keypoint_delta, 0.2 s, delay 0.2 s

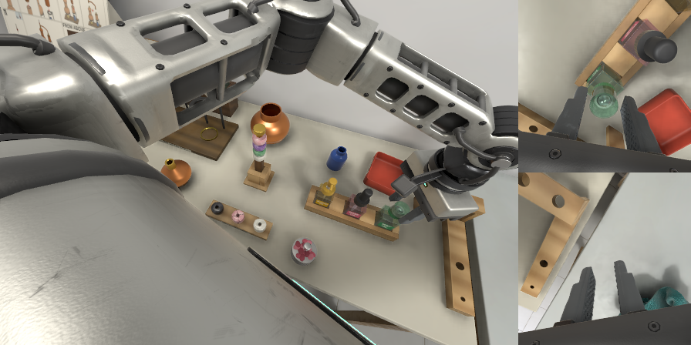R 534 358 142, 0 100 0, 92 0 38, 23. L 290 403 175, 0 100 0, -6 0 100, 39. Base. Head 37 57. Camera 502, 0 84 54, 100 0 0

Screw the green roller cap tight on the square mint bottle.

R500500500 L500500500456499477542499522 B500500500
